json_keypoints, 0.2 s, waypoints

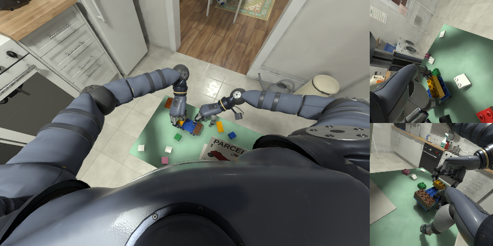R 329 -158 41, -25 28 -93, 25 94 22, 52, tips 15 1 124, 15 92 126, 6 44 74, -10 40 66, -21 39 60. L 369 -53 74, -24 -28 -93, 76 -65 0, 57, tips 15 -11 124, 24 -84 125, 7 -84 125, -10 -43 56, -22 -42 51. Base. Head -13 67. Camera 106 -12 654, 38 -8 -92, -22 -98 0
{"right": {"points": [359.1, -191.6, 152.2, 319.9, -191.7, 33.3, 337.6, -124.1, 49.0], "thumb": [15.2, 1.4, 124.2], "index": [14.7, 92.3, 125.7], "middle": [6.1, 43.7, 74.5], "ring": [-9.9, 39.9, 66.2], "little": [-21.3, 39.3, 59.9]}, "left": {"points": [397.7, -19.7, 186.1, 398.0, -78.3, 74.5, 339.7, -27.7, 74.5], "thumb": [15.2, -11.5, 124.4], "index": [23.7, -83.6, 125.4], "middle": [7.0, -83.8, 125.2], "ring": [-10.1, -43.1, 55.9], "little": [-21.9, -41.8, 51.0]}, "base": [0.0, 0.0, 0.000], "head": [-0.218, 1.175]}

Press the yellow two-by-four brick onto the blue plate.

{"right": {"points": [360.2, -190.3, 148.5, 319.9, -192.4, 30.4, 336.5, -127.2, 43.5], "thumb": [15.2, 1.0, 124.3], "index": [14.7, 86.7, 125.8], "middle": [6.9, 43.7, 74.6], "ring": [-10.0, 40.1, 66.3], "little": [-21.1, 38.8, 59.7]}, "left": {"points": [398.6, -19.6, 184.9, 393.2, -73.3, 73.2, 346.2, -32.5, 73.2], "thumb": [18.2, -50.5, 114.4], "index": [21.9, -64.0, 122.8], "middle": [6.3, -63.8, 120.2], "ring": [-10.3, -42.8, 55.3], "little": [-21.4, -41.5, 51.3]}, "base": [0.4, 0.0, 0.001]}
